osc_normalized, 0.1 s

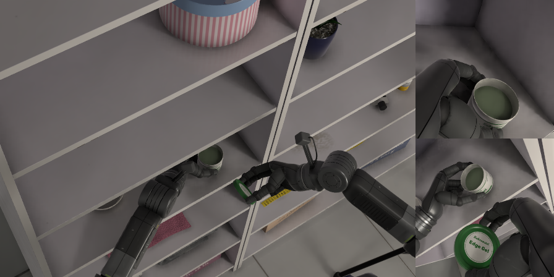R 477 185 114, -55 73 -41, 76 24 -60, 63, tips 15 7 124, 24 85 125, 6 85 125, -10 43 56, -22 42 51. L 586 295 21, 44 -70 -56, -84 -54 1, 54, tips 15 -12 124, 23 -81 125, 7 -81 125, -10 -43 56, -22 -42 50. Camera -248 221 1539, 51 5 -86, 20 -98 6

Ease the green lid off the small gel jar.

[-0.007, 0.007, -0.010, 0.016, 0.041, 0.000, 0.01, 0.000, 0.000, 0.000, 0.000, 0.000, 0.000, 0.000, 0.000, 0.000, 0.000, 0.000, 0.000, 0.000, 0.000, 0.000, -0.001, 0.001, 0.006, 0.000, 0.000, 0.000, 0.21, -0.025, 0.187, 0.038, 0.006, -0.088, 0.012, 0.006, -0.087, 0.019, 0.000, 0.000, 0.000, 0.000, 0.000, 0.000]
